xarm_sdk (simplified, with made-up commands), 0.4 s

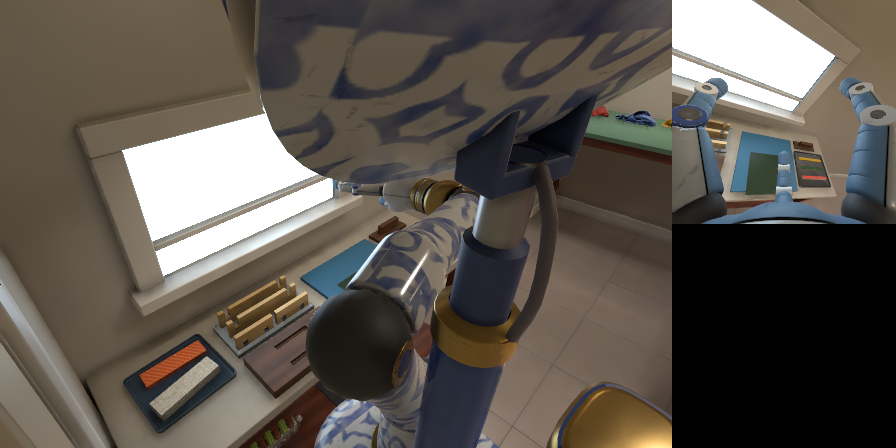R 370 -153 460, 98 -9 -15, -9 -100 -3, 134, tips 0 -75 147, 65 38 147, -65 38 147. Base. Camera -149 341 798, 67 -52 -54, -62 -78 -1
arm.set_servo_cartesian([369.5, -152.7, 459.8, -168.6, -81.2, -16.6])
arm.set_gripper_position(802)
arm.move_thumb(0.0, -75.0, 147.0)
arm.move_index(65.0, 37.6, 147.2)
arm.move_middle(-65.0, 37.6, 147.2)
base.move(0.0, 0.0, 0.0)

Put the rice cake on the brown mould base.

arm.set_servo_cartesian([390.9, -112.2, 424.5, -158.6, -73.5, -19.4])
arm.set_gripper_position(631)
arm.move_thumb(0.0, -63.4, 147.0)
arm.move_index(50.2, 28.5, 147.0)
arm.move_middle(-50.2, 28.5, 147.0)
base.move(-0.1, -0.3, 0.0)
